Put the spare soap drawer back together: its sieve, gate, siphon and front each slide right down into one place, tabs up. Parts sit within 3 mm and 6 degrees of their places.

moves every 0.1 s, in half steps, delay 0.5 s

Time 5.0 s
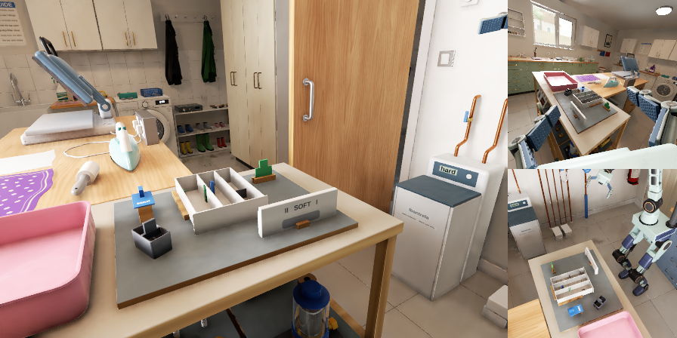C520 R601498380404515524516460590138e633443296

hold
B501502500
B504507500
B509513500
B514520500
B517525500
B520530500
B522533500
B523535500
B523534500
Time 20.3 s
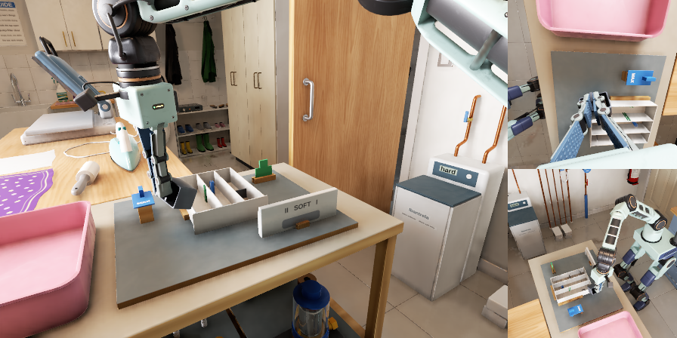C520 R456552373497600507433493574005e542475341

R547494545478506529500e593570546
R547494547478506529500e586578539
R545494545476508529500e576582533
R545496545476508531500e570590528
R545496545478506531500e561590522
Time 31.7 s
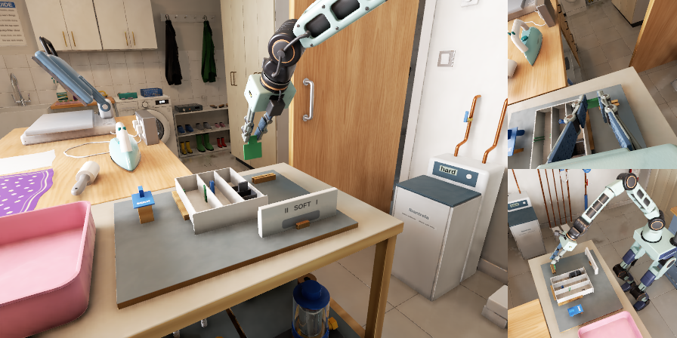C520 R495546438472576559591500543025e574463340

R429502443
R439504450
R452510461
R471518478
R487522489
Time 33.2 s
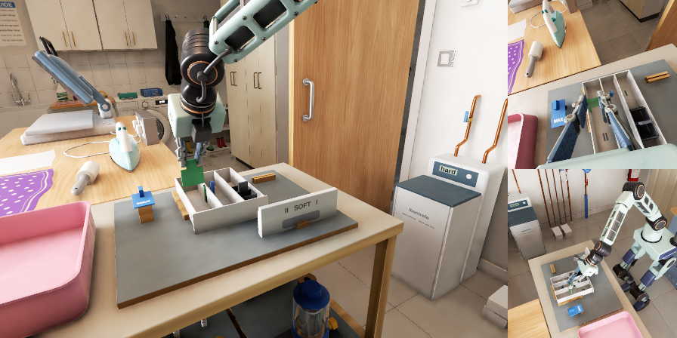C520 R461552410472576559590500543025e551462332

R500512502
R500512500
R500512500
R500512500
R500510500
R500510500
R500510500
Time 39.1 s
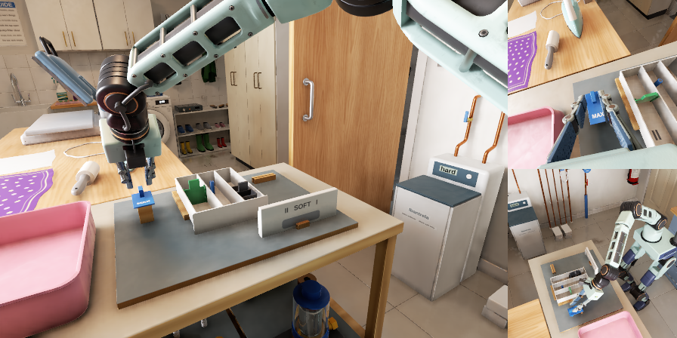C520 R431561401472575559590500543028e529477334

hold
hold
R500500500500500500474
hold
hold
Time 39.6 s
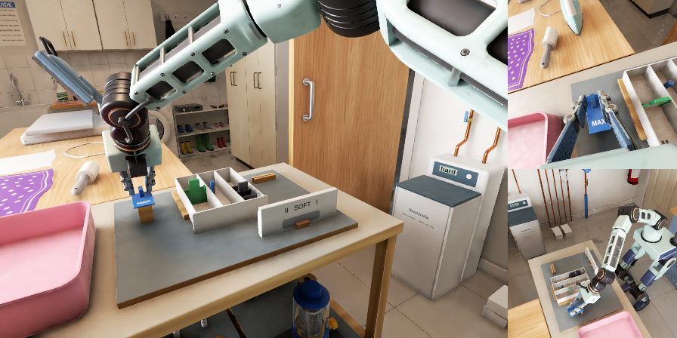C520 R430567405471576559590500543027e527481336

hold
hold
hold
hold
hold
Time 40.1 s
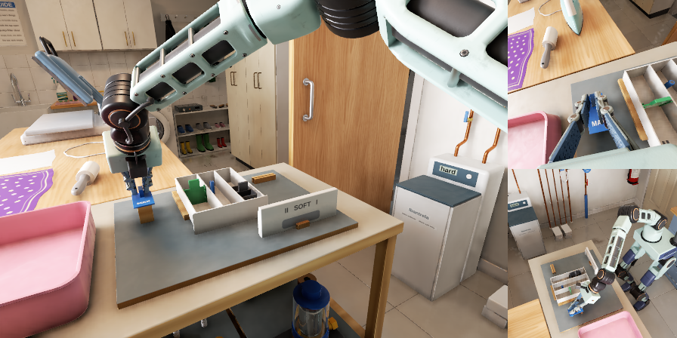C520 R430567405471576559590500543010e527481336

hold
R500480500
R500458500
R502438500
R504432502
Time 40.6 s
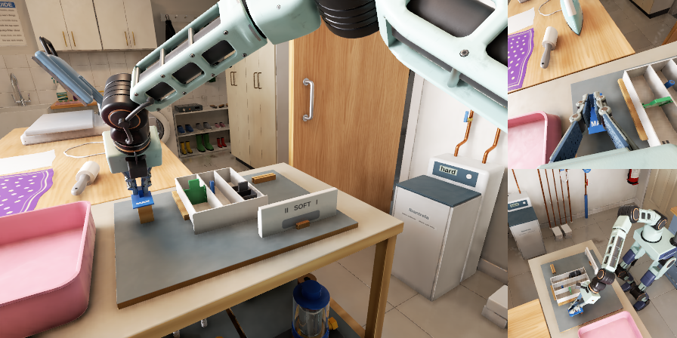C520 R430567405471576559590500543009e527481336

R519434509
R539442518
R564462530
R582484539
R591498544
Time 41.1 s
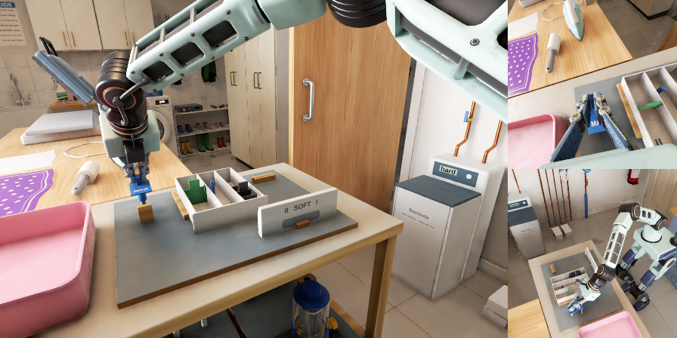C520 R430557405471575559590500543009e529479336

R591500544
R590500542500502498500
R582502537
R568508532
R553512525
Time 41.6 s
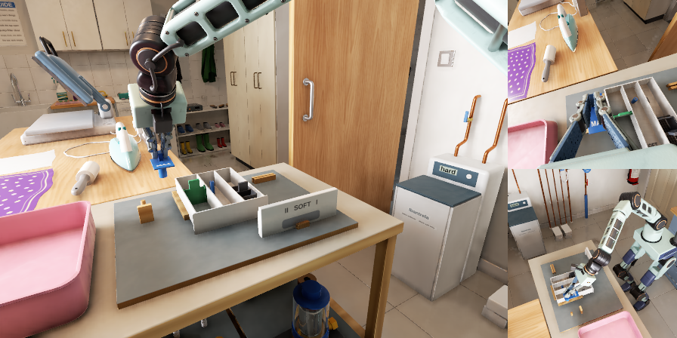C520 R445547412471575559590501543009e540470336

R531518514
R514520507
R504520502
R500514500
R500508500
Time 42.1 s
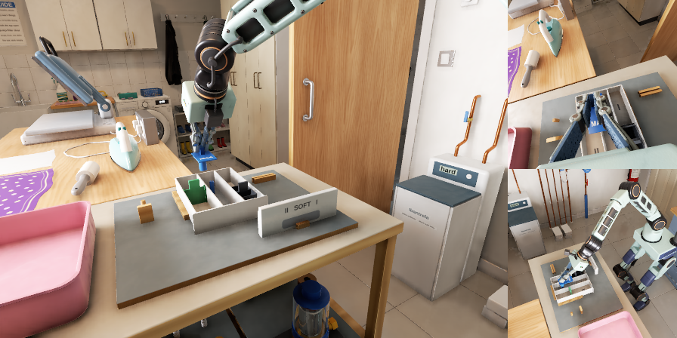C520 R466548422472575559590500543009e554464336

R500504500
hold
hold
R498500500
R500504500
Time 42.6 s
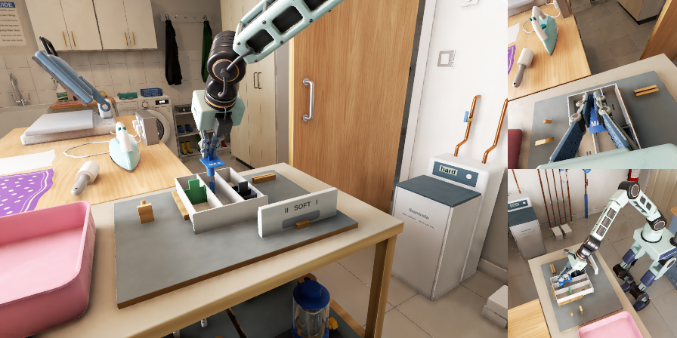C520 R469552424472576559590500543009e556464337

R500510500500498502500
R500512500
R502512500
R500510498
R500510500
R500512500
R500512500
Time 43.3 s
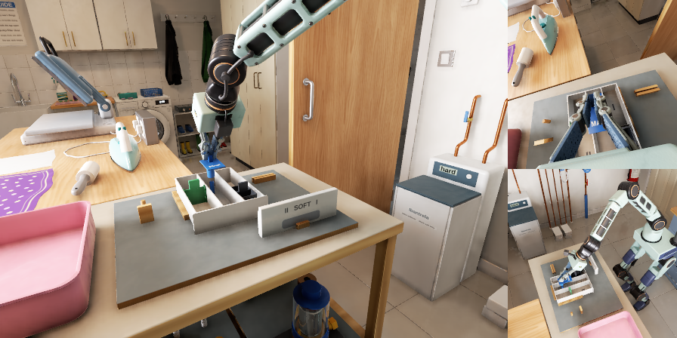C520 R469554424471575559590500543009e556464338

R500512500
R500512500
R500510500
R500510500
R500512500
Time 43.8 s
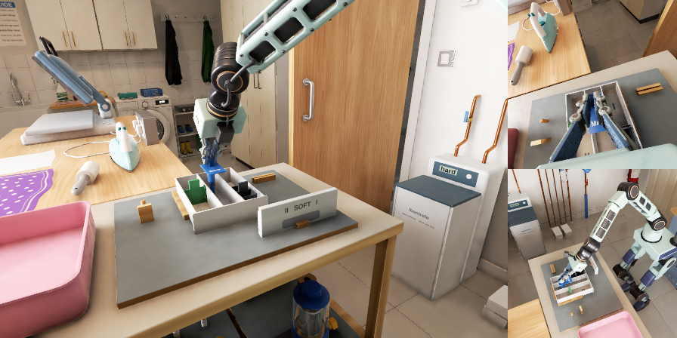C520 R469557424471575559590501544009e555465338

R500512500
R500510500
R500510500
R500512500
R500512500
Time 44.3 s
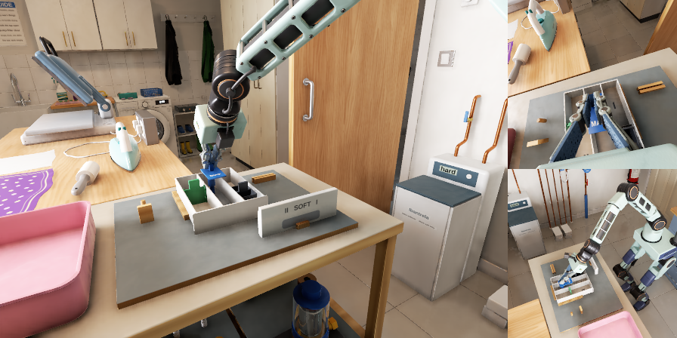C520 R469560424471575559590501544009e554466339

R500512500
R500510500
R500510500
R500510500
R500508500
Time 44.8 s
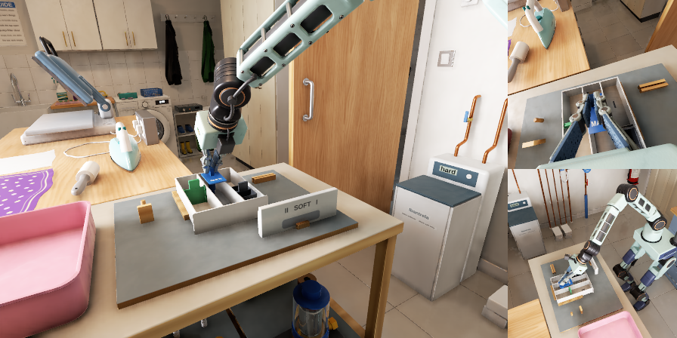C520 R469563424471575559590501544009e553467339

hold
hold
hold
R500502500500500500514
hold
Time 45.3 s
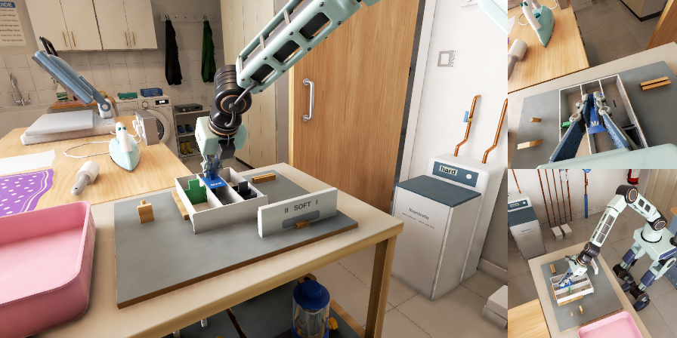C520 R469566424471575559590501544009e552468340

hold
hold
hold
hold
R502480494
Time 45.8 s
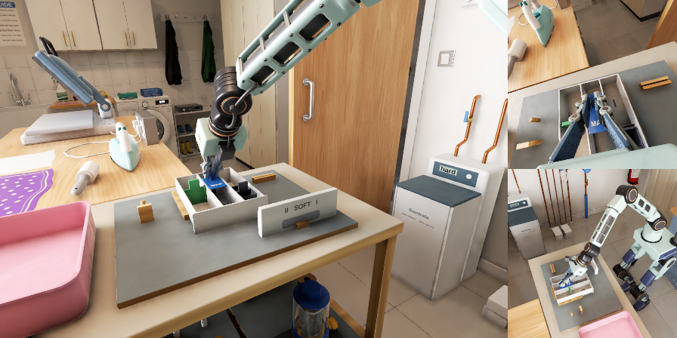C520 R469566423471575559590501544016e552468340

R507458488500498500500
R519444481500492498500
R530448476500482498503
R538466472498474498500
R544486473498466498504
R546498475498464498500
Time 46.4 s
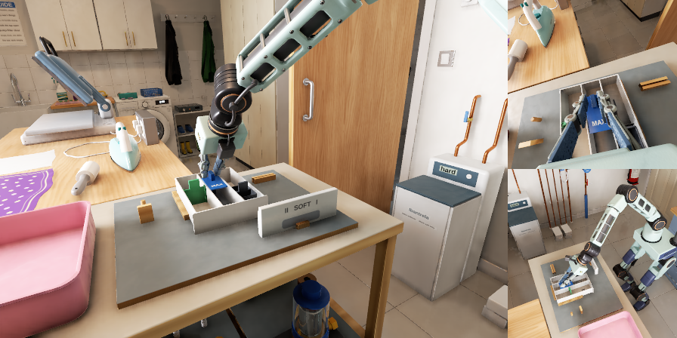C520 R469564423471575559590501544023e552467339

R548498475498462498500
R546498473498462498500
R546498475498462498504
R548498473498462498500
R548496473498462498500
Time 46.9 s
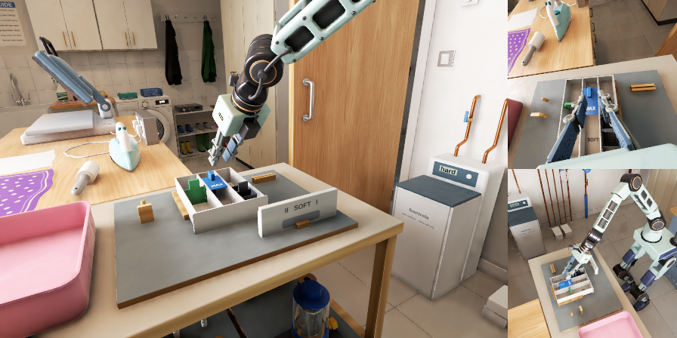C520 R479554416460576551578499562028e567459335

R548496473498462498500
R546496475496462498504
R548496475496462498500
R548496475498462498500
R548496473498462498500
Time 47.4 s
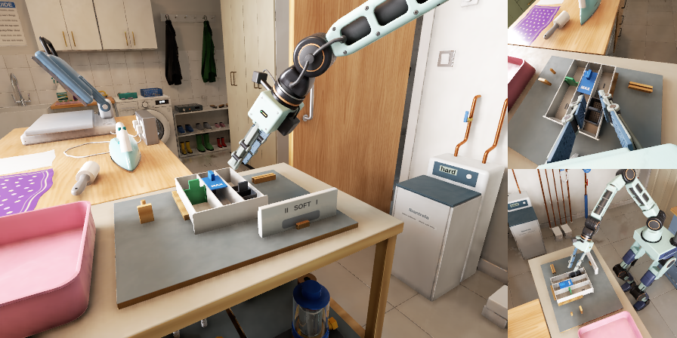C520 R492553409447577535553498585032e594465340

R548496473498462498504
R546496473498464498500
R548496471496462498500
R548496473496462498500
R548498475498462498503
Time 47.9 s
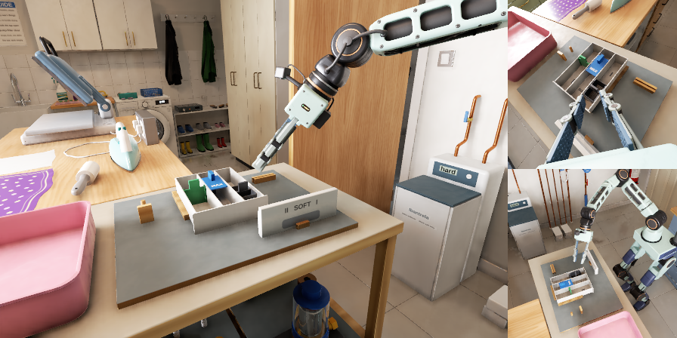C520 R505551402440579514520498598036e618482345

R546498475498464498500
R544498475498466498500
R537500478498470498500
R527504482498476496500
R515512485498482498500
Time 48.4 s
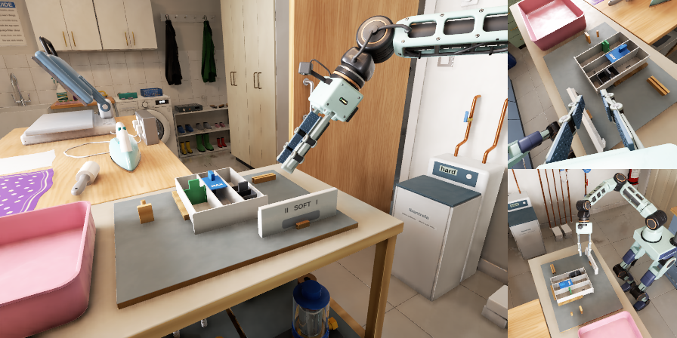C520 R519550394441580491482498598042e630498347

R503518488500490498500
R498518494500496498500
R496512496
R496508498
R498506500
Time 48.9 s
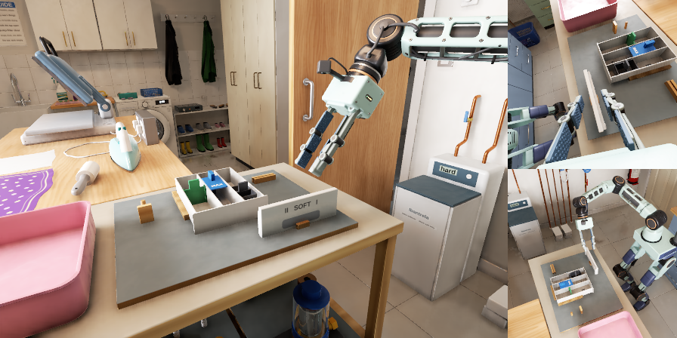C520 R528550388446581476459500591043e631503348

hold
hold
hold
R492514498500500500497
R486530495500500500494
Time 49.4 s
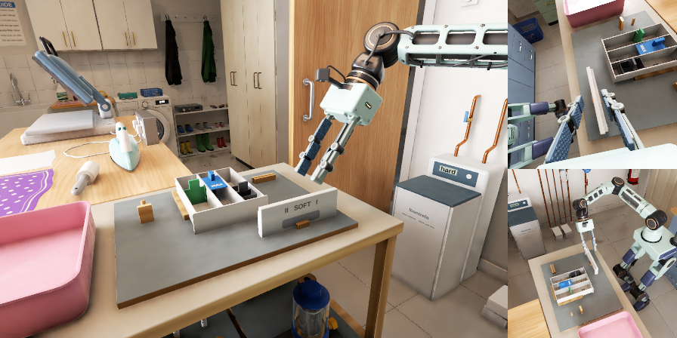C520 R527553387447581475457500590043e631504349

R482536493
R482534493
R484530493
R488524495500502500500
R492516496
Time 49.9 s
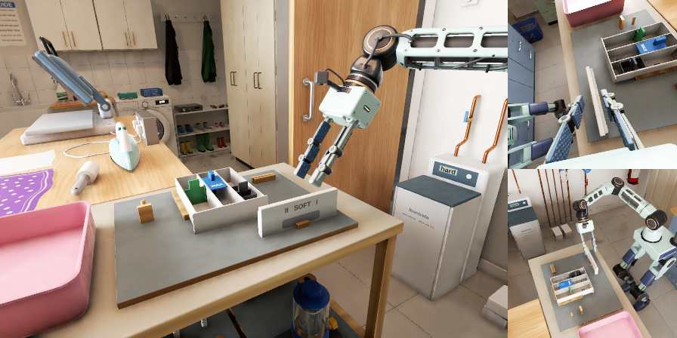C520 R526556387447581475457500590037e631505349

R494510498500500500497
R498504500500500500497
hold
R500500500500500500467
hold
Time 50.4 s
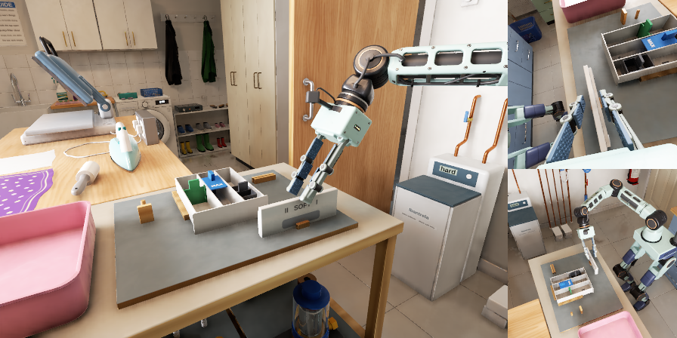C520 R522564385447581475458500591037e630508351

hold
hold
hold
hold
hold
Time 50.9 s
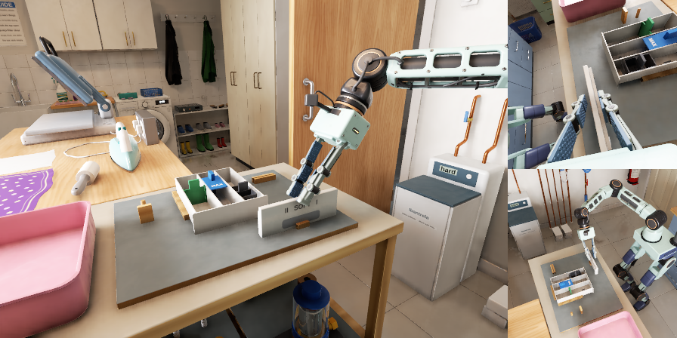C520 R521565385447581475457500590022e630508352

hold
R500480500
R500460500
R500442500
R492434499
R470436502
R444450500
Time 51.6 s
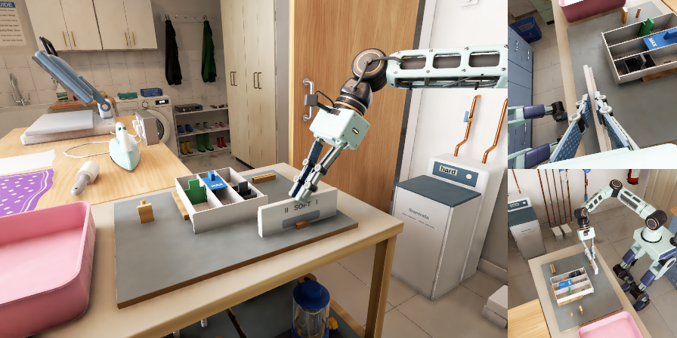C520 R521564385447581475457500590011e629508352

R420472503
R408490504
R405500506
R412500504
R428502503502502502500
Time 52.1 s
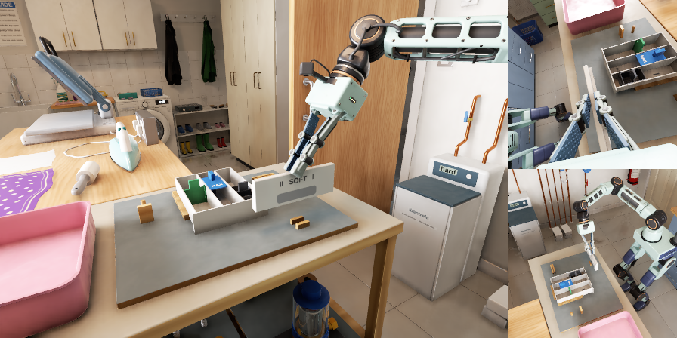C520 R517549385447581475457500591011e626502351

R444504504
R464508504
R478514501
R490512501
R498510500
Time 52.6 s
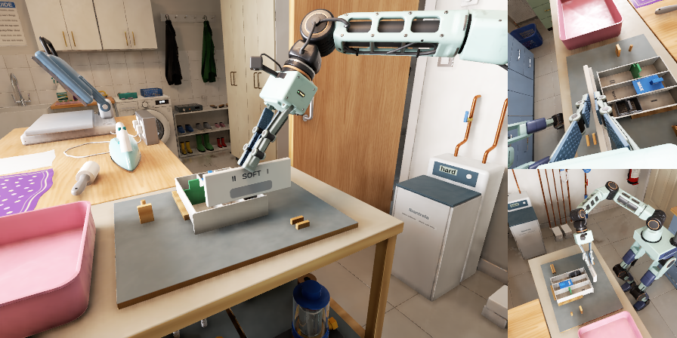C520 R494547386448581474457501590011e607499360

R502508500
hold
R500502500
hold
hold
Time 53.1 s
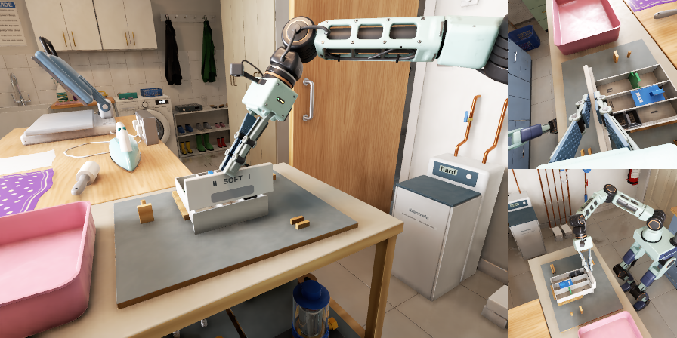C520 R486549387447581475458500591011e600500363

hold
R502500498
R502504496502498500500
R502508496
R500508498502500502500
R500506500
R500502502500500500500
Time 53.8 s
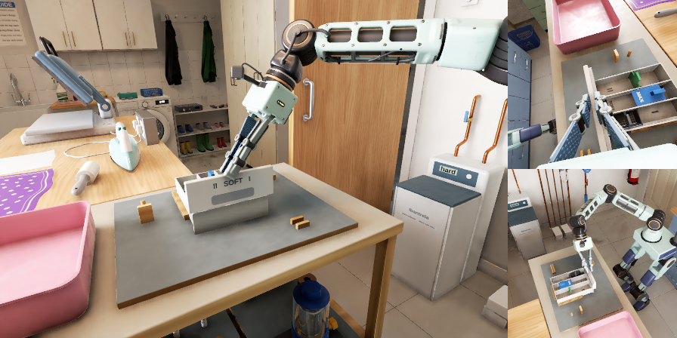C520 R486550387447581475458500591011e600500363

R498502504
hold
R500500504
R500498504502502500500
R500500502
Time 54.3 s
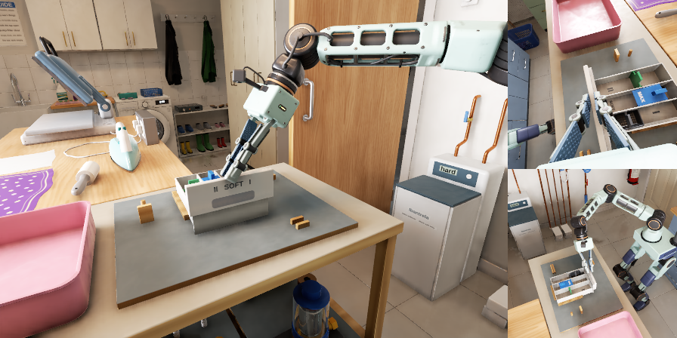C520 R486552386446581476457498590011e602501363

R500502500
hold
R500506498
R500510498
R500512500
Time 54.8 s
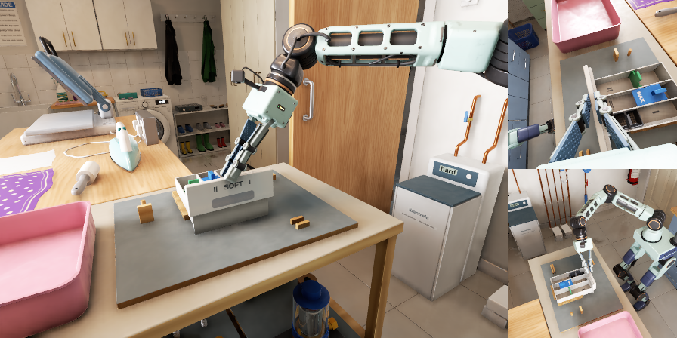C520 R486552387447581476458499591011e601501363

R500510500
R500510500
R500510500e500500500
R502510500
R500510500
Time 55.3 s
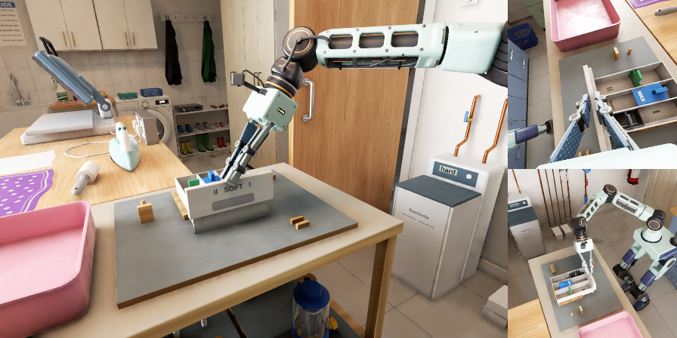C520 R486554386446581477458498591011e602501363

R500512500
R500512500
R500510500
R500510500
R500510500
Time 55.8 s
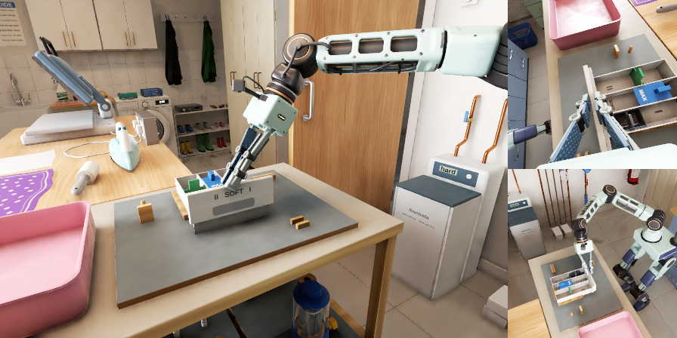C520 R486557387447581477458498591011e602502363

R500510500
R502510500
R500510500
R500510500
R500510500
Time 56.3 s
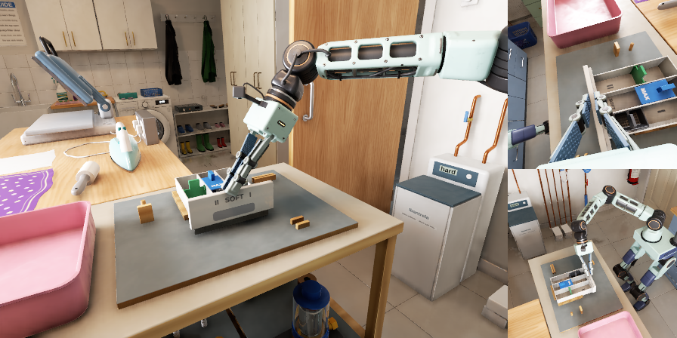C520 R486560386447581477458498591011e602503364

R500510500
R500510500
R500508500
hold
hold
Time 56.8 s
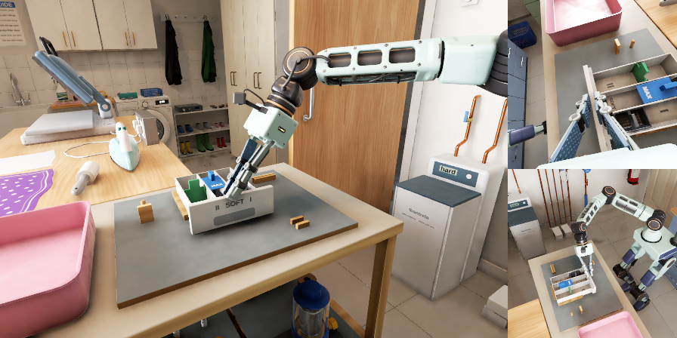C520 R486563387447581477458498591011e602505364

R500502500498500500525
hold
hold
hold
hold
hold
